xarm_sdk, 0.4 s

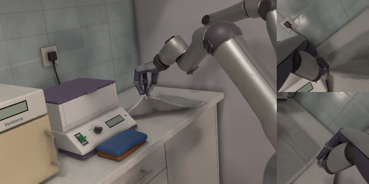R 488 -553 1022, 14 0 -99, 99 -6 14, 0, tips 16 45 135, 23 57 138, 5 55 137, -12 57 134. L 584 -218 1024, 26 -8 -96, -92 29 -27, 0, tips 16 -41 137, 23 -55 138, 5 -56 138, -12 -53 133. Camera 104 892 1368, 40 -87 -27, -91 -39 -10
right.set_servo_cartesian([488.2, -553.0, 1022.3, 171.9, -0.3, 86.6])
right.set_gripper_position(0)
right.move_thumb(16.1, 45.3, 135.0)
right.move_index(22.9, 57.2, 138.2)
right.move_middle(5.5, 55.5, 137.2)
right.move_ring(-12.3, 56.8, 133.8)
left.set_servo_cartesian([584.5, -217.9, 1023.5, -164.5, 0.0, -107.5])
left.set_gripper_position(0)
left.move_thumb(15.7, -41.4, 137.1)
left.move_index(22.7, -54.7, 138.0)
left.move_middle(5.5, -56.4, 138.2)
left.move_ring(-12.0, -53.1, 133.3)

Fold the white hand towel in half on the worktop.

right.set_servo_cartesian([458.9, -521.2, 979.3, 170.3, 0.2, 85.6])
right.set_gripper_position(161)
right.move_thumb(15.9, 30.6, 136.4)
right.move_index(24.0, 70.9, 139.6)
right.move_middle(5.5, 70.5, 138.5)
right.move_ring(-13.3, 66.8, 133.8)
left.set_servo_cartesian([584.2, -218.0, 1023.7, -164.5, 0.0, -107.5])
left.set_gripper_position(2)
left.move_thumb(20.1, -73.6, 122.3)
left.move_index(20.9, -35.7, 129.5)
left.move_middle(5.5, -46.2, 132.7)
left.move_ring(-12.4, -53.2, 133.3)
